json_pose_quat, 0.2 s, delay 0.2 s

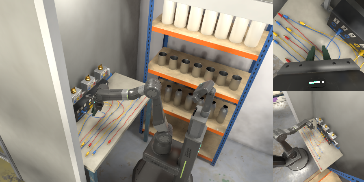R 580 168 929, 26 26 -93, 72 -69 0, 24. Base. Camera -249 1150 2256, 33 -68 -66, -88 -47 4
{"arm": {"position": [0.580, 0.168, 0.929], "rotation": [0.072, -0.903, -0.387, -0.173], "gripper": 0.024}, "base": [0.000, 0.000, 0.000]}

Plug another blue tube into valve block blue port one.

{"arm": {"position": [0.559, 0.271, 0.919], "rotation": [0.100, -0.832, -0.522, -0.162]}}
